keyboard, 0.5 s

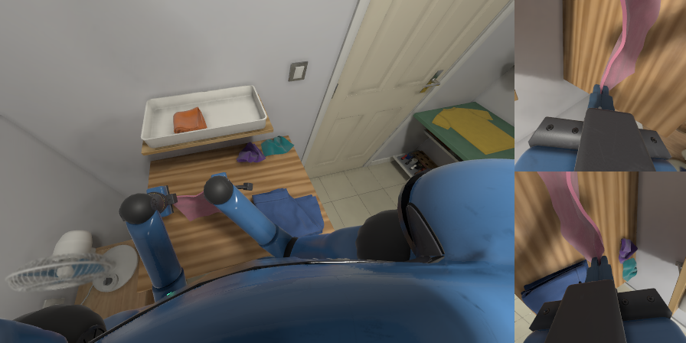R -133 596 321, -13 85 51, -22 -52 82, 5. L -324 598 270, -14 85 51, 22 52 -82, 3. Base. Camera 1629, 0 84 55, 100 0 0

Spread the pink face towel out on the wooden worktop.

R> d6 f30 s12 k4 l1 x2 L> d1 f30 s13 k4 l1 x2
